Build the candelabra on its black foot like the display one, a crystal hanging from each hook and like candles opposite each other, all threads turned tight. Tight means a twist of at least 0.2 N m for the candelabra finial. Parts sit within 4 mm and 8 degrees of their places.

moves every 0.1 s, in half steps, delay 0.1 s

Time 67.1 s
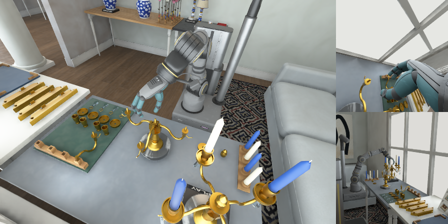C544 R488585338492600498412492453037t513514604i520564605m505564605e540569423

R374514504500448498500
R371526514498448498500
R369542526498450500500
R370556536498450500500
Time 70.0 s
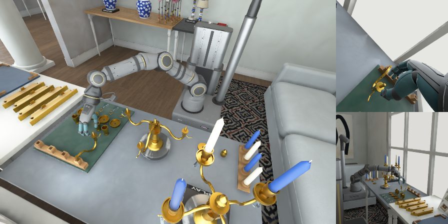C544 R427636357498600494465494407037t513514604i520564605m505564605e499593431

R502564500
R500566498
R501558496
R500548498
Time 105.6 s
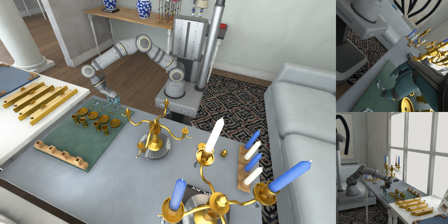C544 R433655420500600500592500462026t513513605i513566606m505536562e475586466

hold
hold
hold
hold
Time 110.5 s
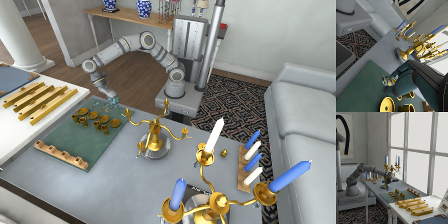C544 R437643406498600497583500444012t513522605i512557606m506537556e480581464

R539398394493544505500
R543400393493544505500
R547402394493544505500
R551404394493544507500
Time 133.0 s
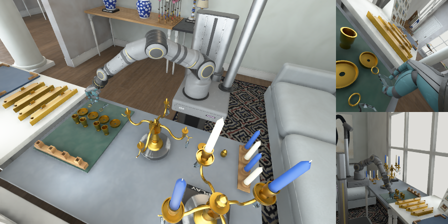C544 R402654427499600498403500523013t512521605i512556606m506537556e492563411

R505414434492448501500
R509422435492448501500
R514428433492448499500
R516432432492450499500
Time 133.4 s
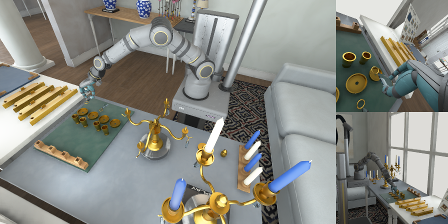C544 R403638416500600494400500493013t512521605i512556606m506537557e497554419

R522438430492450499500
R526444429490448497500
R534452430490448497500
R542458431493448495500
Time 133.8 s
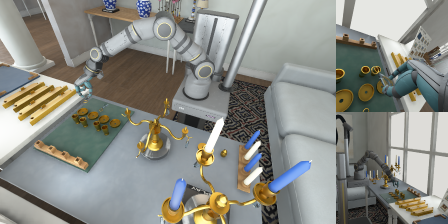C544 R406628405503599490406499466013t512521605i512556606m506537557e499550423

R550466430492450497500
R558472433493450495500
R568480437493448495500
R575484440493448493500
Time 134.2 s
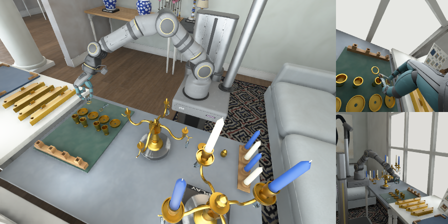C544 R413622394508599488419499442013t512521605i512556606m506537557e501548424

R583490445495448493500
R590494450495450493500
R598504453495448493500i501494498
R603514458495450493500t500506499i501493498m499500499
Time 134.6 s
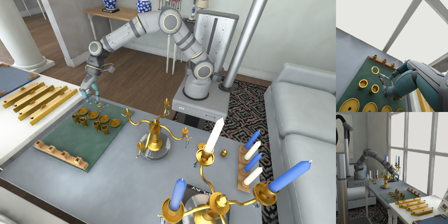C544 R426619385515598488438500422013t512521605i512556606m506537557e504545425

R598528461495456493500t501507499
R585536468497464493500i501493498m500500498
R558532478499476496500
Rt501506499i501494499
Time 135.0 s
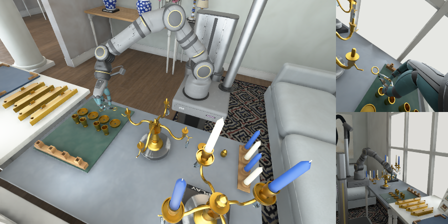C544 R441622379520597490459499409013t512521605i512555605m505537556e507543426

Rt500505499i501496499m500500501
hold
Rm500500502
hold
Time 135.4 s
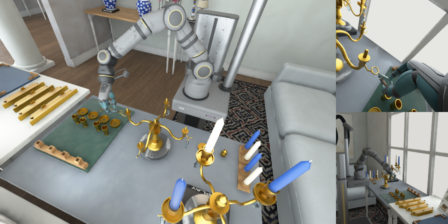C544 R445624378522597491465499407013t512521605i513556605m506537556e507543426

R502506498
R503510496
R505516497
R505518497e501500492
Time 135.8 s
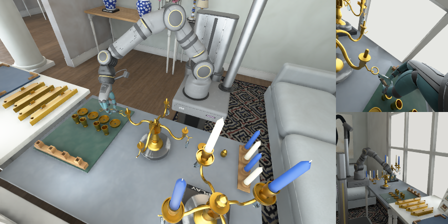C544 R446625378522597491464499407013t512521605i513556605m506537557e507543426

R507520495
R513518494
R515524492
R515532494
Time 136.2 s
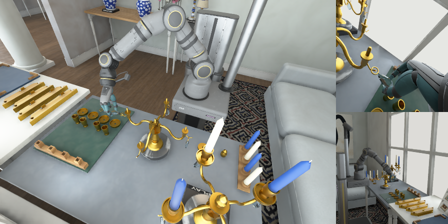C544 R447627377522597491464499407013t512521605i513556605m506537557e507543425

R513538494
R513538494
R515532494
R515528494
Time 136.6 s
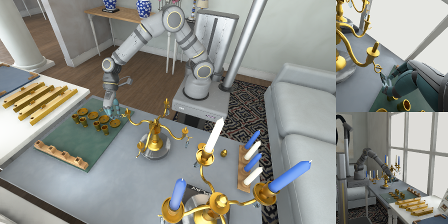C544 R449633376522597491464499407013t512521605i513556605m506537557e506544425

R517524492
R517522492
R520520491
R521518491
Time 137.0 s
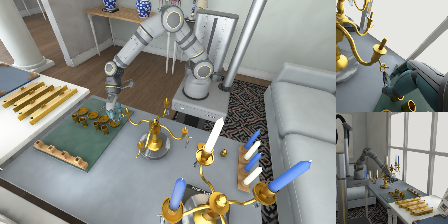C544 R452636375522597491464499407013t512521605i513556605m506537557e506544425

R520516491
hold
R507506497
hold
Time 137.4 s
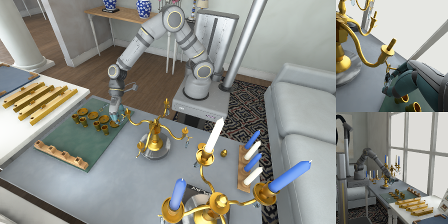C544 R454638374522597491464499407013t512521605i513555605m506537557e506544424

Rt501505499
hold
Rt501503499i500496499
Rt500501500i500499500
Rt500499500i500501500
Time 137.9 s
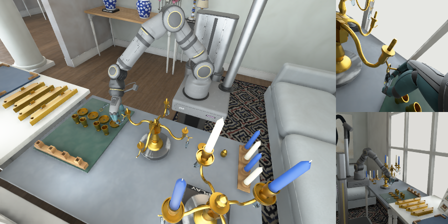C544 R455638374522597491464499407013t513521605i513555605m506537557e506544425

Ri500502500
R500502500500502500500t500498500i500502500
Rt500497500i500502500
R496502499t500495500i500505500m500500501
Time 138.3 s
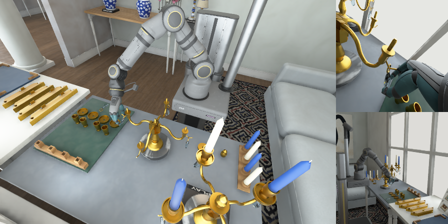C544 R455638374522597491464499407016t513519605i513558605m506537557e506544424

R479496507t500494500i500507500m500500503
R462490513500498500500i500506500m500499504
R464490515i500504500m500500504
R477494509
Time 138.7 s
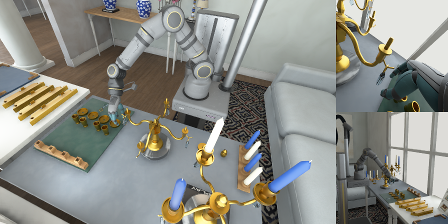C544 R452637375522597491464499407024t512514605i513564605m506537560e505544425

hold
hold
hold
hold
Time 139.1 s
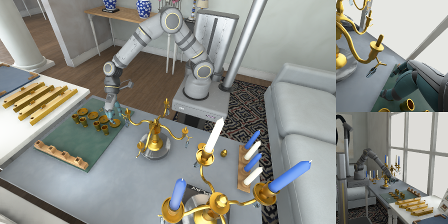C544 R449636376522597491465499407026t512513605i513566605m506537562e504545425

hold
Rt500498500i500503501m499499503
Rt500492501i502511501m499502517
Rt500484500i504518500m499517534
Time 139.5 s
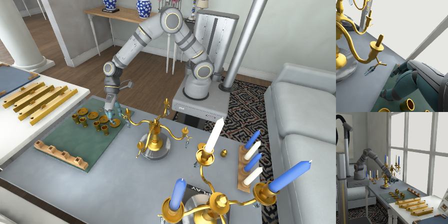C544 R449636376522597491464499407027t512512605i513567606m505537563e504545425

Rt500480499i505516499m500545538
Rt500485498i506512498m501545525
Rm501535508
Rm501517500
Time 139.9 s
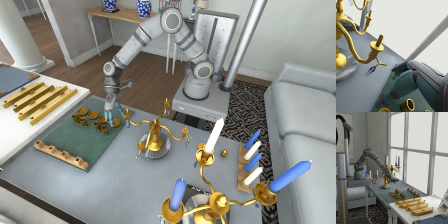C544 R449636376522597491464499407074t512493604i518586605m505572605e504545425

hold
hold
hold
Rm500501500
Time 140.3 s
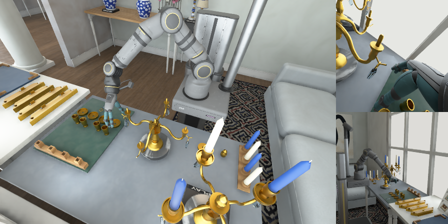C544 R449636376522597491464499407081t512490603i520589605m505589605e504545425

hold
hold
R492500511502486502500t500502500i500498500m500497500
R485498522503474507500t500507501i500492501m500492500
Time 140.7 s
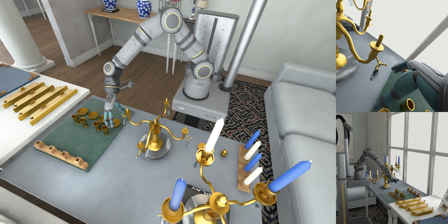C544 R449636376522597491464499407081t512490603i520589605m506590605e504545425

R477504533503462510500t500508501i500494501m500489500
R475512537502458512500t500507501i500494500m500495500
R475522535502458512500t500505500i500496500m500495500
R477526531502458512500t500506501i500498500m500498500
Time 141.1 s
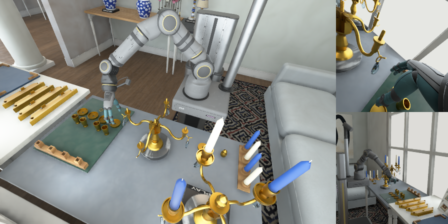C544 R447636380519598495480499402070t513498605i520581606m505580605e502547426

R480530529502458512500t500501500i500499500m500498500
R482534526500456514500t500504500i500497500m500498500
R484538524500456514500t500511500i499494500m500494500
R487542520498456514500t500501500i500499500m500498500
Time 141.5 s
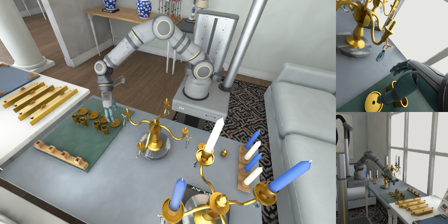C544 R443640385513599500503499400063t513502605i520578605m505578605e497553427

R489544519498458512500t500496500i500502500m500501500
R490548517498458512500m500503500
R492554515498460512500
R492556513498464512500
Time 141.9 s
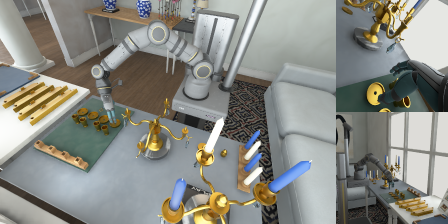C544 R441646388506600501524499403060t513503605i520577606m505576605e492559427

R495544509497476508500
hold
hold
hold
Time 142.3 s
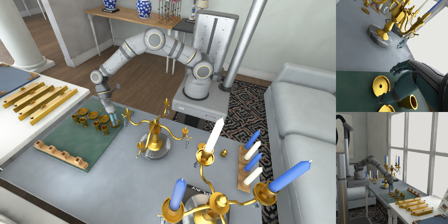C544 R440654390501600500542499409064t513501605i520578605m505577605e489565428

hold
R500520498502500500500
R500536498502500502500
R500548498
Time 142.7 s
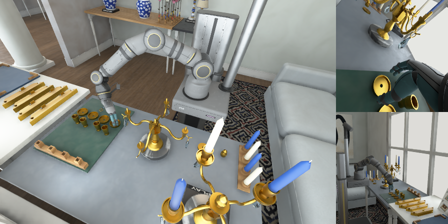C544 R440655390501600500542500409064t513501605i520578605m505577605e489565428

R500544498
R500530500
hold
R500508500
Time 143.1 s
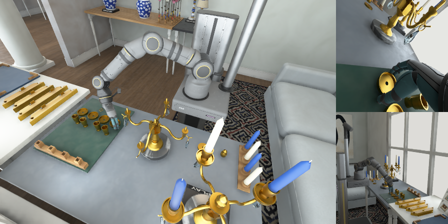C544 R440661390500600500542500409064t513501605i520578605m505577605e487569427

hold
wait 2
Rt500503500i500496500m500495500
hold
Ri500496500m500495500
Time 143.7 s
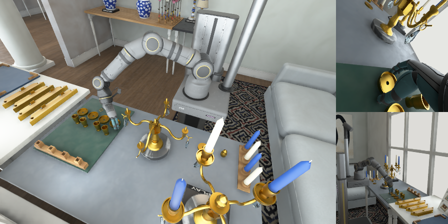C544 R440661390500600500542500409060t513502605i520576605m505575605e487569428

Rt500503500i500496500m500495500
Ri500496500m500495500
Rt500503500i500496500m500495500
Ri500496500m500495500
Rt500498500i500495500m500501500
Rm500501500
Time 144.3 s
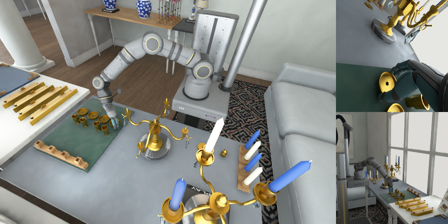C544 R440661390500600500542500409051t513505605i520569606m505569605e487569428

Rt500502500i500500499m500499500
Rt501509500i500499500m500496500
Rt501513499i500497500m500494499
Ri499495500
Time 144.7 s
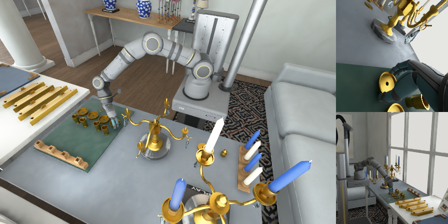C544 R440661390500600500542500409050t513506605i520569605m505568605e487569428

Ri499493499m500493499
R500490498i499492499
R502468498500498500500t500510500
R512438498500492500500t500511500i500494500
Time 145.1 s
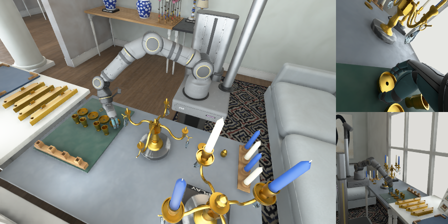C544 R440661390500600500542500409048t513506604i520568605m505567605e487569428

R529410498500484500500
R549390499500476500500
R563378497500470500500
R575374497500464500500
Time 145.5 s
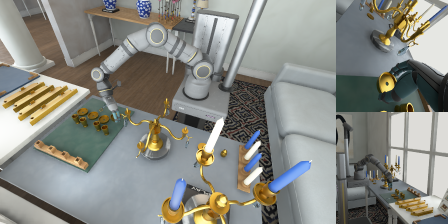C544 R444647390499600500549500413048t513506605i520567606m505567605e491561428

R585376496500460500500
R595382497500458500500
R605390497500456500500
R616400496500456500500
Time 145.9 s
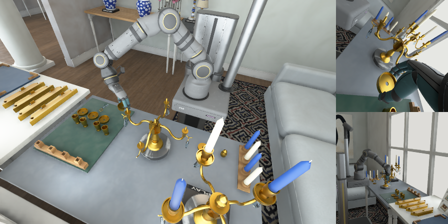C544 R457627390498600500566501425048t513506605i520567606m505567605e502547428

R626414496500456500500
R634426497500456498500
R640438496500458498500
R644446496498460498500
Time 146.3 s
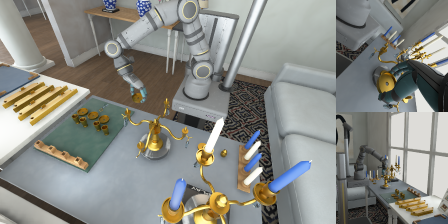C544 R476613390498600499582501442048t513506605i520567606m505567605e518535427

R646454497498462498500
R634472497498468498500
R612498496500474498500
R579514497500482498500
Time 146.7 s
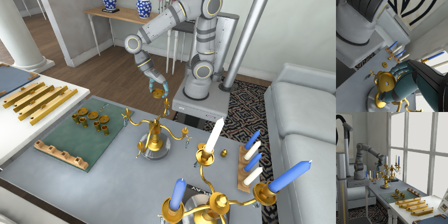C544 R498606389498600498591501459048t513506605i520567606m505567605e538529425

hold
R518510499
hold
hold
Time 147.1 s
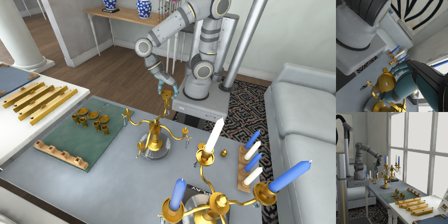C544 R506608389499600498594500465048t513506605i520567606m505567605e545529425

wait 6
R498510498
R499516496
R499522496
R498524498
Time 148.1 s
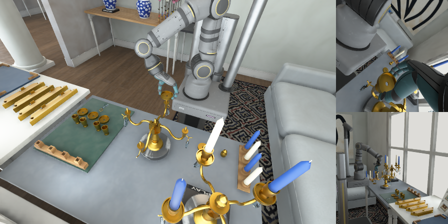C544 R506609389499600498594500465048t513506605i520567606m505567605e545529425

R498528498
R498532500
R498534498
R498534498
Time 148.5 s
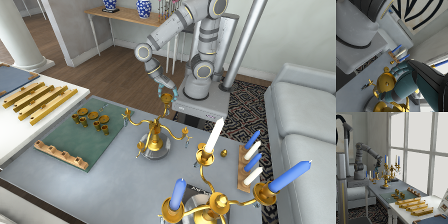C544 R506613389499600498594500465048t513506605i520567606m505567605e542529425

R500526498
hold
hold
hold
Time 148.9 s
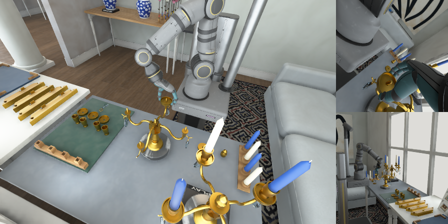C544 R506617388499600498594500465048t513506605i520567606m505567605e540529424

hold
Rt501509499i499496499m500496499
Rt500503500i500499500m500499500
Rt500499500i500501500m500501500
R498500498t500499500i500501500m500501500
R498478498t500498500i500502500m500502500
R492454499t500498500i500503500m500503500
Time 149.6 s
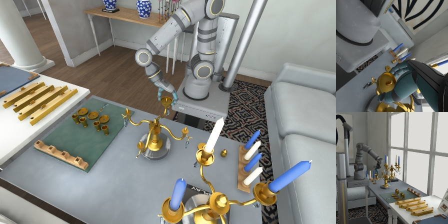C544 R506617388499600498594500465052t513504604i520569605m505568605e540529424

R469438502500510500500t500494500i500507500m500507500
R439436505500520498500i500509500m500509500
R404450509502534498500t500498500
R377468511502540498500t500501500
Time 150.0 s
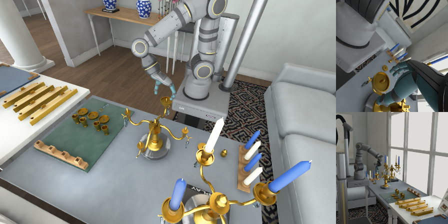C544 R501607389499600498592500460065t513499604i520577606m505576605e542529425

R365486513502544500500
R363500513500546500500
R365512513500548500500
R369520512500550500500
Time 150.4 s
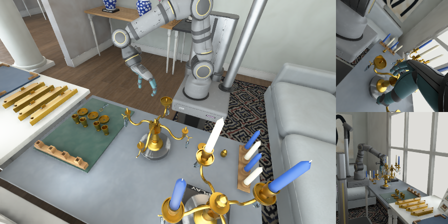C544 R481604391500600499580500440066t513500604i520579605m505578605e530531426

R373530512502550500500
R379538511502550500500e425538516
R385550510500548502500
R392560509500548502500
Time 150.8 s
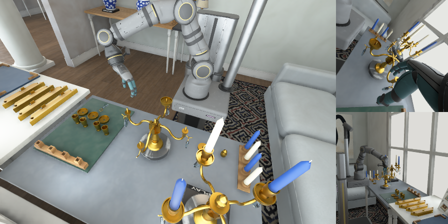C544 R461608393500600500561500421066t513500604i520579605m505578605e516537427

R398570508500548502500
R402578508500550500500
R406588507500550500500
R410596507500550500500
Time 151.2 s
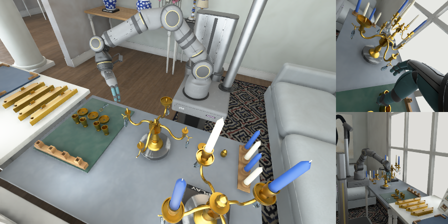C544 R445618394500600500538500408066t513500604i520579605m505578605e505544429

R414606506502548502500
R418614507502548502500
R424620505500546502500
R435624505500544500500
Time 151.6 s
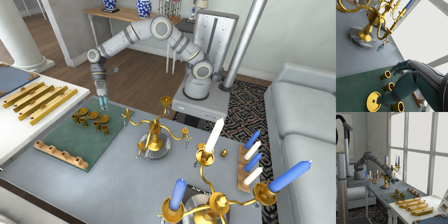C544 R432634396501600500513500401066t513500604i520579605m505578605e496554430

R451616503500536500500
R467600501500528500500
R482568499500518502500
R492538499
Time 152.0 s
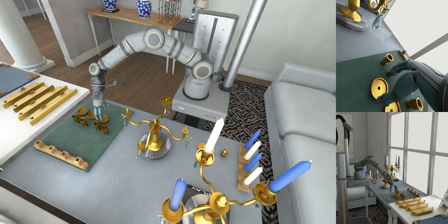C544 R424651396501600500494500400066t513500604i520579605m505578605e489565430

hold
hold
hold
hold
